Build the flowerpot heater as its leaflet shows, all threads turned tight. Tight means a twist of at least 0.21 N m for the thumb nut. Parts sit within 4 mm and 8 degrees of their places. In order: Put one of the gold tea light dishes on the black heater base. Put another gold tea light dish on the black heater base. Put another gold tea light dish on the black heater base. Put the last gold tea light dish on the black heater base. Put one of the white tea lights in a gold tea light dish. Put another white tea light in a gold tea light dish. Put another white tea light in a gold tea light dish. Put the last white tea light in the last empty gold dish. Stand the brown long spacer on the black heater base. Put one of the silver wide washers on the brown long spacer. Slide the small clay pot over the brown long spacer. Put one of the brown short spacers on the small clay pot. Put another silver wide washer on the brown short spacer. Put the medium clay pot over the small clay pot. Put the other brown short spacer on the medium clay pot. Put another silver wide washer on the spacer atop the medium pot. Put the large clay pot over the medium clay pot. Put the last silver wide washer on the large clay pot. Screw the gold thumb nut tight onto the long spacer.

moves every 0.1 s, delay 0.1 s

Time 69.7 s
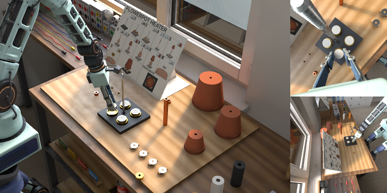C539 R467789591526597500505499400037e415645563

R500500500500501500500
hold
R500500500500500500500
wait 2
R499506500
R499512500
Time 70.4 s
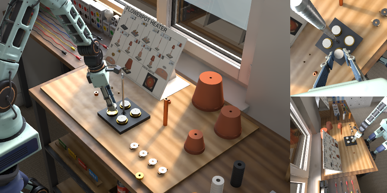C539 R467789591526597500504499400037e415646564

R500513500
R500510499
R500506500
hold
R500500500
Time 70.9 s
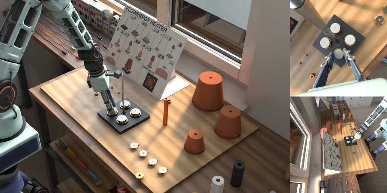C539 R467795591526597500504499400037e416649567

hold
hold
R500500500500500500512
hold
hold
hold
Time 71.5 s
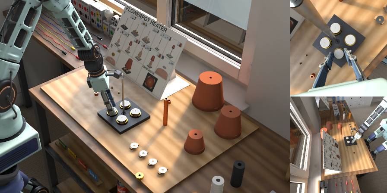C539 R467794591526597500504499400049e416649567

hold
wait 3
R500490498
R501481494
R503480482500500501500
R506485469500500502496
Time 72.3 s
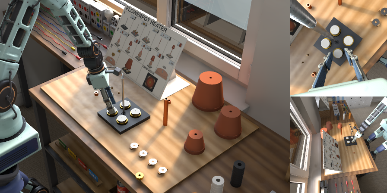C539 R467789588526597500504499400049e416644561

R513484458500500504500
R519481455500499505493
R528479460499499506500
R536477470499499507500
R544477484500499507500
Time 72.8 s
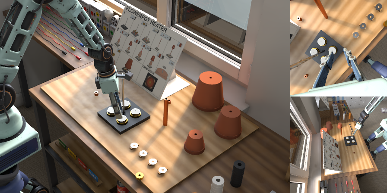C539 R479778567516599500506499400041e427637538

R549477496500499506496
R550479507499499506500
R549482515499500506500e531522498
R548483519500500506500
R549483519500499505496
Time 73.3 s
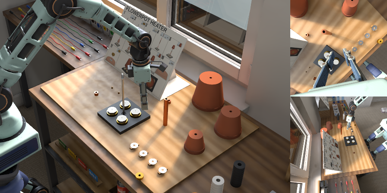C539 R506767571504600500507499400037e442647532

R544484518500499504500
R536488515
R524496510
R512504506
R504505502
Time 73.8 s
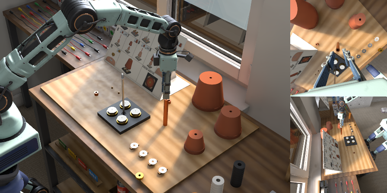C539 R522763577499600499508499400033e452659537

hold
R500500500500500500500
hold
hold
hold
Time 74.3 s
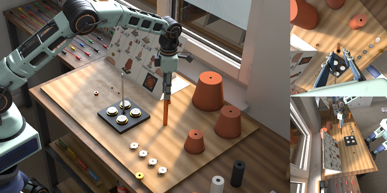C539 R522763577499600499508499400033e453660537

R501508500
R501517500
R501522500
R500522500
R500517500
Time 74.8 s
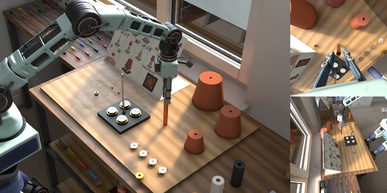C539 R523772577499600499508500400033e455663538

R500511500
R500504500
hold
hold
R500500500500500500478
hold
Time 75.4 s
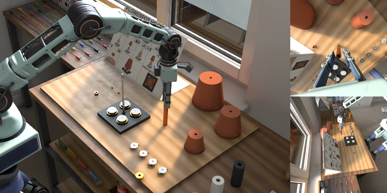C539 R522774577500600499508499400033e455664538

hold
hold
hold
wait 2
R500500500500500500490
hold
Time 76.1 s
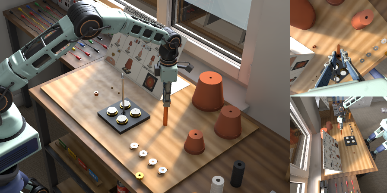C539 R522774577500600500508500400017e455664538

hold
hold
hold
R500489500
R500477500
R497467501
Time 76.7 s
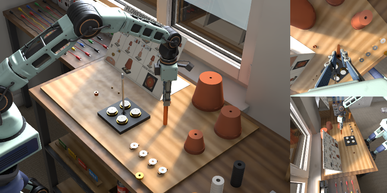C539 R523770578500600500508500400017e454662538

R493463502
R483459505
R473457508500501500500
R468456510
R467457510
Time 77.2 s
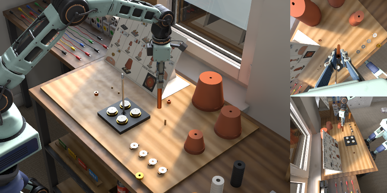C539 R512748581501600500507500400017e442648536

R466458510500501501500
R465459510
R464459510500501501500
R463459511
R463462511499501501500
